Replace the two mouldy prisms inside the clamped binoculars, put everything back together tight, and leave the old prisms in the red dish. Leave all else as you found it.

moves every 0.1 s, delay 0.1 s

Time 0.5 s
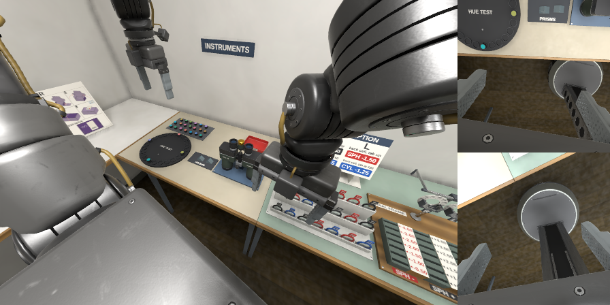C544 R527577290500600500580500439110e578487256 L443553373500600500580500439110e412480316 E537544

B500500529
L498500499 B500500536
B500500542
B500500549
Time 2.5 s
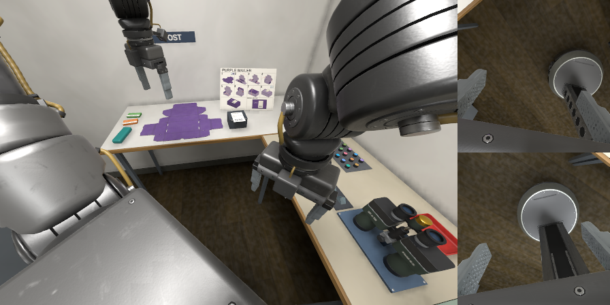C544 R527577290500600500580500439110e578487256 L442553373500600500580500439110e412480316 E537544

B500500582
B500500580
B500500574
B500500570
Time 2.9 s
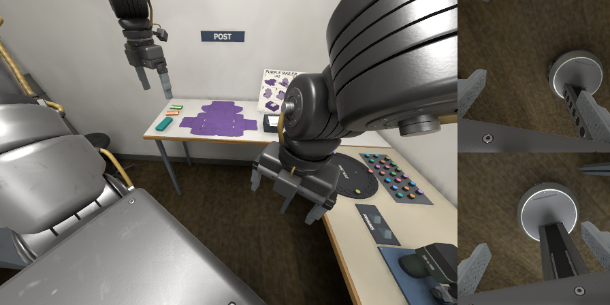C544 R527577290500600500580500439110e578487256 L442553373500600500580500439110e412480316 E537544

L501500499 B500500564
B500500560
B500500555
L501499500 B500500548
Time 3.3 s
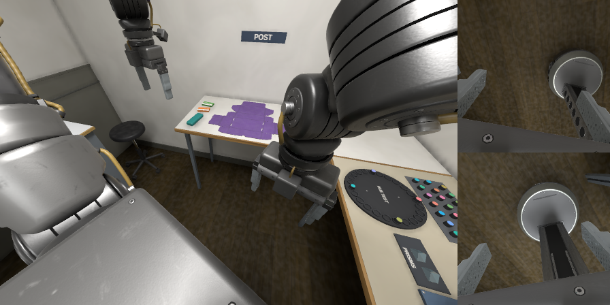C544 R527577290500600500580500439110e578487256 L443553373500600500580500439110e412480316 E537544

B500500542
B500500536
R501500499 B500500528
B500500521
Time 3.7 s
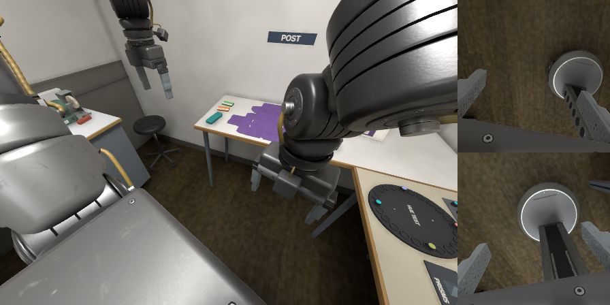C544 R527577290500600500580500439110e578487256 L443553373500600500580500439110e412480316 E537544

L502500500 B500500514
hold
L502500500 B504500501
B512500499
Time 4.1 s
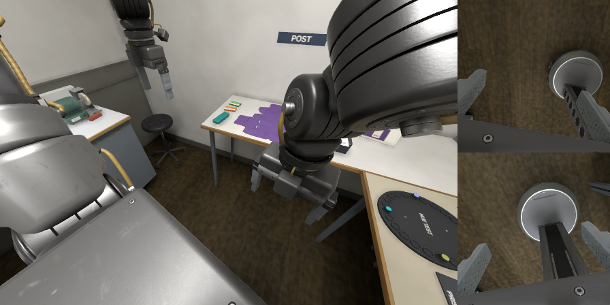C544 R527577290500600500580500439110e579487256 L443553373500600500580500439110e412480317 E537544

R502500500 B524500500
B535500500
B544500500
B553500500
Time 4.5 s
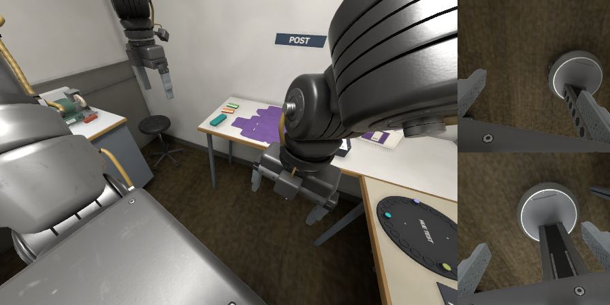C544 R528577290500600501580500439110e579487256 L443553373500600500580500439110e413480317 E537544

B560500500
B565500500
R501500501 B568500500
B571500501
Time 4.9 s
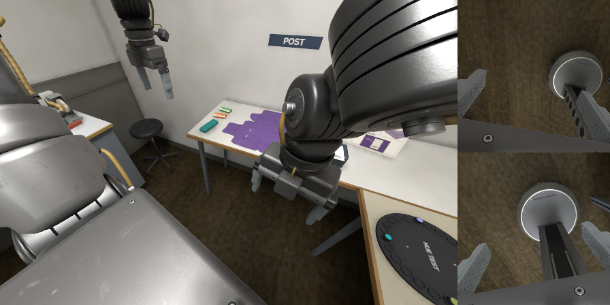C544 R528577290500600500580500439110e579487256 L443553373500600500580500439110e412480317 E537544

B572500501
B571500500
B565500500
B561500500
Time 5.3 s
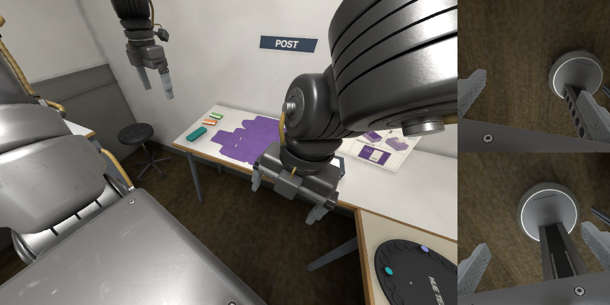C544 R527577290500600500580500439110e578487255 L443553373500600500580500439110e412480316 E537544

B554500501
B546500500
B536500500
B525500500
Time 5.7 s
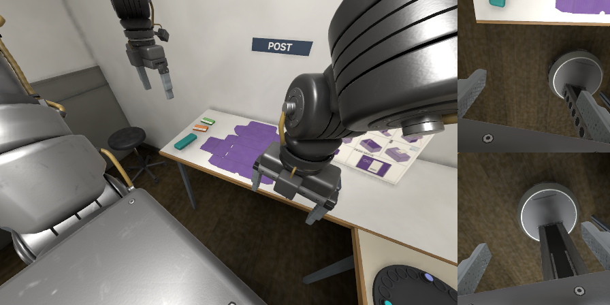C544 R527577290500600500580500439110e578487255 L443553373499600500580500439110e412480316 E537544

B514500500
B505500498
B500500491
B499500480
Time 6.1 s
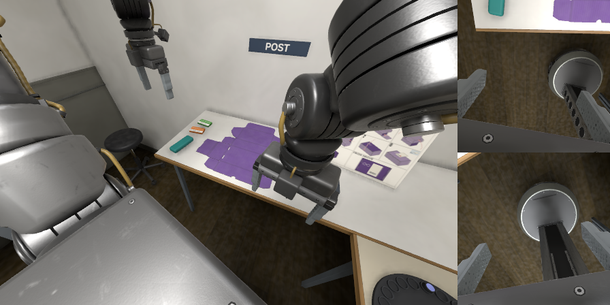C544 R528577290500600500580500439110e579487256 L443553373500600500580500439110e412480316 E537544

B500500468
L504500502 B500500457
B500500448
R502500499 B500500439
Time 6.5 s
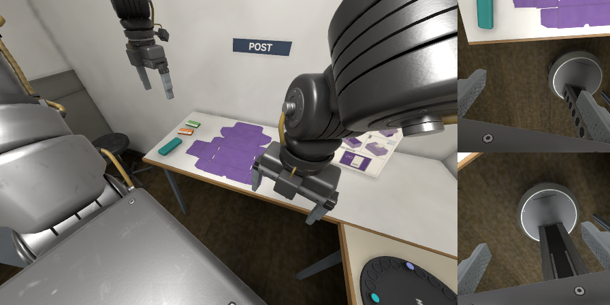C544 R528577290500600500580500439110e578487255 L443553373500600500580500439110e412480316 E537544

L501499498 B500500431
B500500425
B500500422
B500500417
